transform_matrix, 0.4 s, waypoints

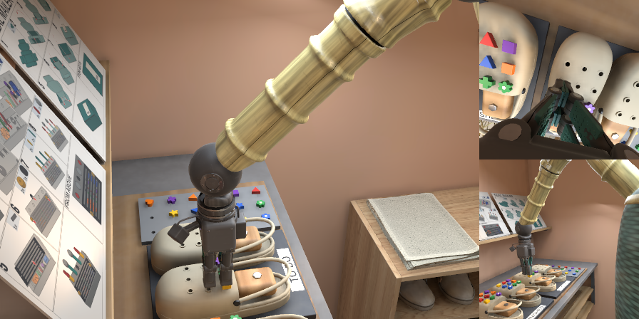R 739 -118 120, 0 0 -100, 23 -97 0, 0. Camera 657 692 870, 4 -85 -52, -100 -5 0
matrix: 0.973 0.229 0.004 0.739 0.229 -0.973 0.003 -0.118 0.005 -0.001 -1.000 0.120; gripper: 0.000

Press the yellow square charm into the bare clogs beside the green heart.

matrix: 0.974 0.227 0.005 0.739 0.227 -0.974 0.003 -0.117 0.005 -0.001 -1.000 0.103
